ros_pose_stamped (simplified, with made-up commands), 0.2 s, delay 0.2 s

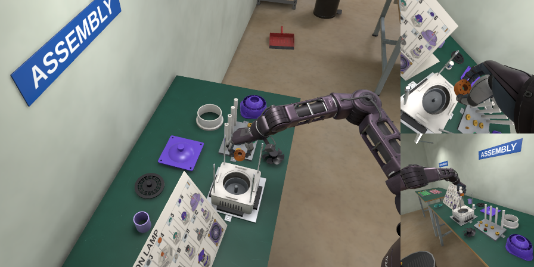R 566 -282 244, 2 0 -100, 100 8 2, 31, tips 13 16 105, 20 60 106, 5 60 105, -8 36 47, -18 35 43. Base. Camera 452 411 1124, 23 -63 -74, -95 -30 -3
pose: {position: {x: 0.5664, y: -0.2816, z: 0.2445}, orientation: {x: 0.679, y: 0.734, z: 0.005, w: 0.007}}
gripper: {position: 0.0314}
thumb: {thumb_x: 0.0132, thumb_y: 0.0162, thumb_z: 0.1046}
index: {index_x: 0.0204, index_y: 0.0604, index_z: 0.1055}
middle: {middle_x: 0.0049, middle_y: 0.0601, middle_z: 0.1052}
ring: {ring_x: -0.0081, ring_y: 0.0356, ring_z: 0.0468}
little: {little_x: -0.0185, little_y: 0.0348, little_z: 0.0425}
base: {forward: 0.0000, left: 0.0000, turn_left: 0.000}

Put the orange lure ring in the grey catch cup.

pose: {position: {x: 0.5682, y: -0.2748, z: 0.1480}, orientation: {x: 0.670, y: 0.743, z: 0.006, w: 0.007}}
gripper: {position: 0.0165}
thumb: {thumb_x: 0.0141, thumb_y: 0.0283, thumb_z: 0.1025}
index: {index_x: 0.0188, index_y: 0.0540, index_z: 0.1039}
middle: {middle_x: 0.0054, middle_y: 0.0552, middle_z: 0.1037}
ring: {ring_x: -0.0082, ring_y: 0.0353, ring_z: 0.0471}
little: {little_x: -0.0183, little_y: 0.0349, little_z: 0.0425}
base: {forward: 0.0000, left: -0.0001, turn_left: 0.000}
